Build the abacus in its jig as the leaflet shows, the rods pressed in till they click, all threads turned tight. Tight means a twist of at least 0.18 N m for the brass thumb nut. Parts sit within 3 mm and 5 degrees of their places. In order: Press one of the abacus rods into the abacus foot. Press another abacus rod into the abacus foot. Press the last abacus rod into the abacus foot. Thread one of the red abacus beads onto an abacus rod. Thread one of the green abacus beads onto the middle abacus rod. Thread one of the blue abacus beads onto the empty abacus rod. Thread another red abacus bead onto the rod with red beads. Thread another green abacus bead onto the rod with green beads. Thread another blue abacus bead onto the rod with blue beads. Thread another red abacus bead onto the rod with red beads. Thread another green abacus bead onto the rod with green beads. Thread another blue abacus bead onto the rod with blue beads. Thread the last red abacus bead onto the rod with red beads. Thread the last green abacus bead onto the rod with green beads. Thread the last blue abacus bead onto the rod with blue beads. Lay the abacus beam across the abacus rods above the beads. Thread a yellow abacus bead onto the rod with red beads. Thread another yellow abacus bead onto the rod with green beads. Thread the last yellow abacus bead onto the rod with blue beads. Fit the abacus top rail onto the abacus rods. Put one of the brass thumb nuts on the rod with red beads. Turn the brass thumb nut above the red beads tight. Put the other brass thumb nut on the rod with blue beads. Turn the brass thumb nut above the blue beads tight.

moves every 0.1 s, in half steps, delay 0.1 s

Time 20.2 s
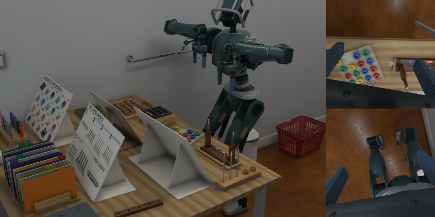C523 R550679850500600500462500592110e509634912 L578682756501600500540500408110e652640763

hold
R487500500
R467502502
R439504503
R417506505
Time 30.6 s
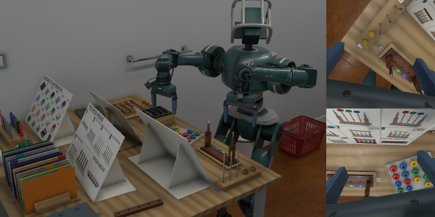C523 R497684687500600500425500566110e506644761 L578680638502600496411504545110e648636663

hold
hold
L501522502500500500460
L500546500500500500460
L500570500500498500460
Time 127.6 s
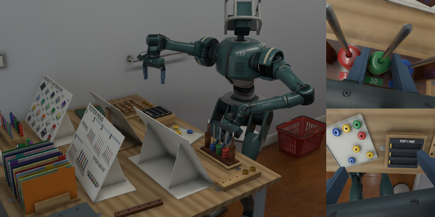C523 R484675764500600500424500565110e490641836 L564735690442571460444500583035e668676716

hold
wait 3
L517490511
L533480526
L537468550
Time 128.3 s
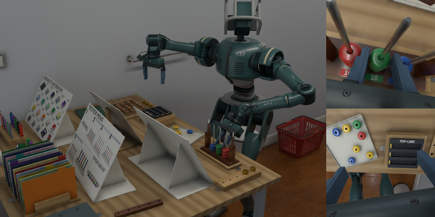C523 R484675764500600500424500566110e490641836 L566734691442571460444500583035e670676716

L523462570500504500500
L495460585500506500500
L469464590499508498505
L444474591500510500500e439506480
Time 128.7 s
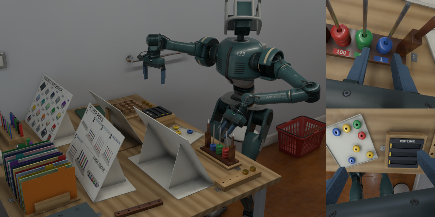C523 R484675764500600500424500566110e490641836 L567725708440571462446500584038e673674717

L428482584500510500500
L416494573500510500500
L409504559500510500500
L401516545502510499500
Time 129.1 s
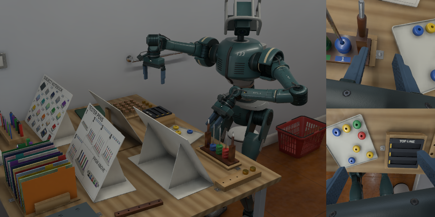C523 R484675764500600500424500565110e490641836 L550723724438571467453500588040e654677713

L398526531502508499500
L398536518500508500500
L400544507500508500500
L400546500500508500500
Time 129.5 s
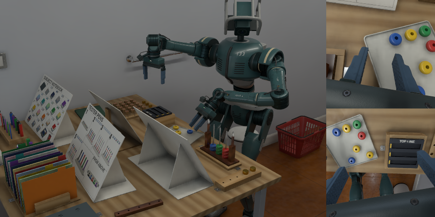C523 R484675764500600500424500566110e490641836 L530730728436571470458500591040e633682715

L406544498501506502500
L425536500501504502500
L444528499500504500500
L470516498
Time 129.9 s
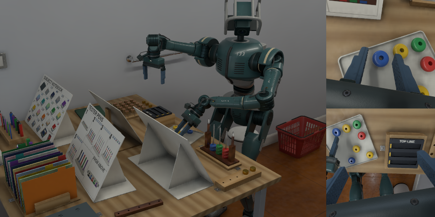C523 R484675764500600500424500565110e490641836 L514737728435571473461500592040e622685719

L489506498
hold
hold
L500512500499500503500
L503526501
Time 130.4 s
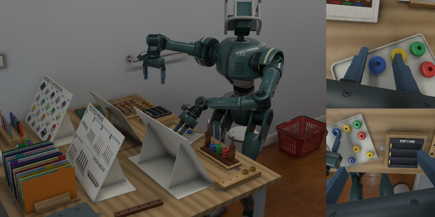C523 R484675764500600500424500565110e490641836 L512738728435571473462500592040e618686721

L503530501
L500526500
L500526500
L500524500
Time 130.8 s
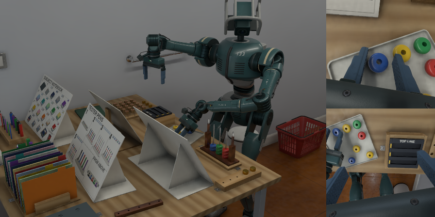C523 R484675764500600500424500565110e490641836 L512744728435571473462500592040e618689723

L502514499
hold
hold
L500500500500500500485
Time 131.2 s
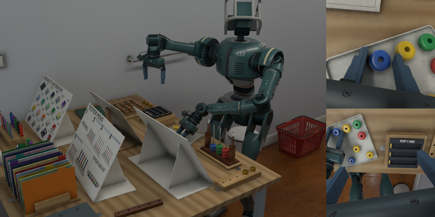C523 R484675764500600500424500565110e490641836 L512747728435571473462500592040e618690723

hold
hold
hold
hold
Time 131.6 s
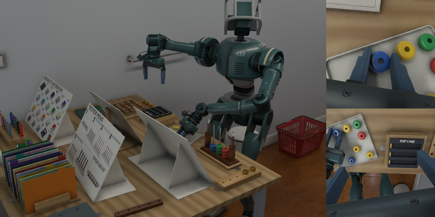C523 R484675764500600500424500566110e490641836 L512747728434571473462500592030e618690723

L499502498
hold
hold
hold
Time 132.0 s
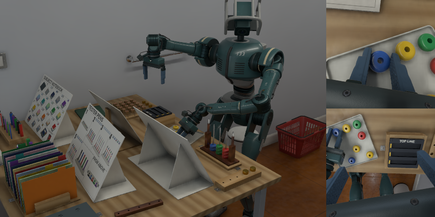C523 R484675764500600500424500566110e490641836 L512747728434571473462500592030e618690723

L500478500
L501454497
L509426488
L519412476
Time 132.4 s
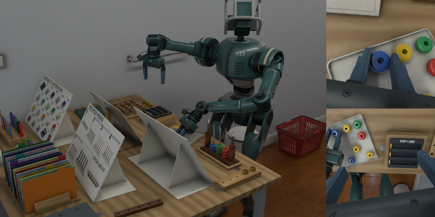C523 R484675764500600500424500565110e490641836 L512741728435571473462500592030e620686721

L529406464500498500500
L537408455500496500500
L543416448
L550420444500496500500
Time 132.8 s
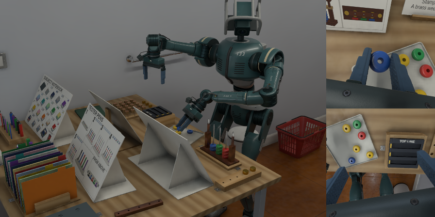C523 R484675764500600500424500565110e490641836 L519722720435570471460500592030e628675715

L560432442
L570444440500496500500
L581456443500496500500
L590468450500496500500
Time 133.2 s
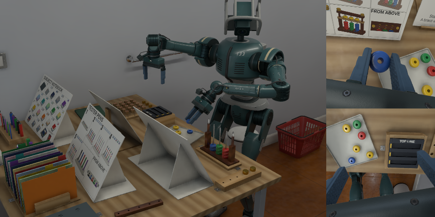C523 R484675764500600500424500565110e490641836 L530710709435570470458500591030e639669712

L596478461500496500500
L594488472500496500500
L581494483499496498500
L562500490
